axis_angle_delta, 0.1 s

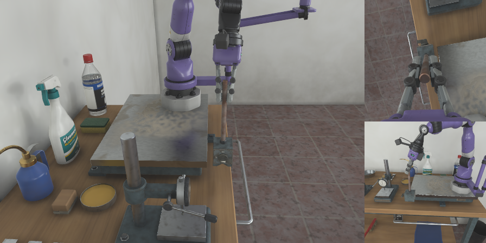R 358 141 256, 38 -6 -92, -14 -99 0, 11. Camera 1014 107 537, -88 -9 -47, -8 100 -4

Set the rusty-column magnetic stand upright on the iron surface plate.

position: -0.3 -0.4 3.3; rotation: 0.43 -0.88 -0.22 0.5; gripper: 0.0
